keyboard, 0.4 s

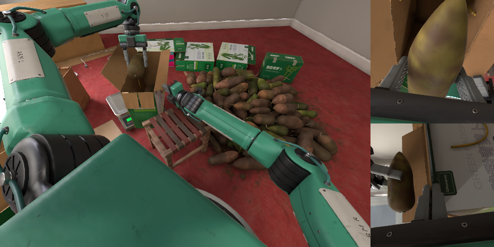R -96 433 582, -65 14 74, 21 98 1, 2. L -228 363 665, 1 95 -33, 100 0 2, 70. Camera 838, 0 77 64, 100 0 0

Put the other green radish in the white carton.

R> x2 L> f9 x10
